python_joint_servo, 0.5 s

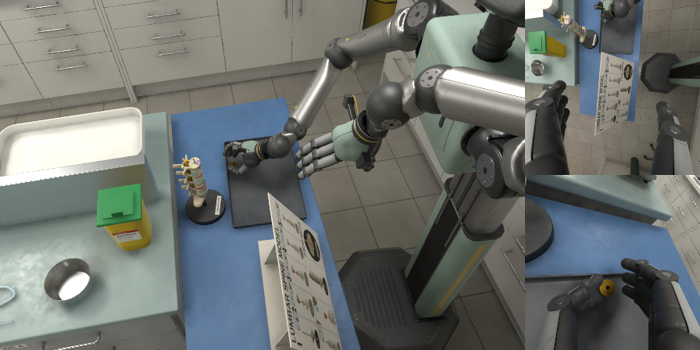R joints 36 41 -80 86 18 -65 141, 633 -302 58, 69 -36 -62, -6 -89 45, 27, tips 0 -23 145, 23 21 147, 0 21 147, -23 21 146. L joints 1 143 33 138 -33 38 -172, 393 146 541, 25 -26 -93, -97 -4 -25, 126, tips 0 76 145, 23 -74 147, 0 -74 147, -23 -74 147. Torso joints 935. Base. Camera 572 718 1274, -3 -61 -79, -99 10 -4
right.servo_j([0.635, 0.715, -1.391, 1.508, 0.308, -1.126, 2.465])
right.gripper.move(0.027)
right.move_thumb(0.000, -0.023, 0.145)
right.move_index(0.023, 0.021, 0.147)
right.move_middle(0.000, 0.021, 0.147)
right.move_ring(-0.023, 0.021, 0.146)
left.servo_j([0.019, 2.493, 0.584, 2.401, -0.578, 0.655, -3.006])
left.gripper.move(0.126)
left.move_thumb(0.000, 0.076, 0.145)
left.move_index(0.023, -0.074, 0.147)
left.move_middle(0.000, -0.074, 0.147)
left.move_ring(-0.023, -0.074, 0.147)
torso.move(0.935)
base.move(0.000, 0.000, 0.000)

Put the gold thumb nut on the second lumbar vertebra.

right.servo_j([0.624, 0.683, -1.416, 1.447, 0.341, -1.094, 2.464])
right.move_thumb(0.000, -0.024, 0.145)
right.move_index(0.023, 0.022, 0.146)
right.move_middle(0.000, 0.021, 0.146)
